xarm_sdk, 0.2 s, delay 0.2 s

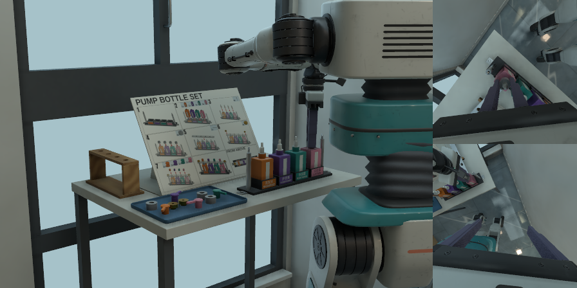R 315 -198 421, 0 0 -100, 0 -100 0, 128. L 478 62 111, 0 0 -100, -99 16 0, 28. Base. Camera -1168 563 465, 97 -12 -21, -12 -99 0
right.set_servo_cartesian([315.3, -198.5, 420.7, -180.0, 0.0, 0.0])
right.set_gripper_position(850)
left.set_servo_cartesian([478.3, 62.1, 111.0, 180.0, 0.3, -99.2])
left.set_gripper_position(188)
base.move(0.0, 0.0, 0.0)

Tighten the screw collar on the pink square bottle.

left.set_servo_cartesian([478.3, 62.2, 111.0, 180.1, -0.2, -120.8])
left.set_gripper_position(0)
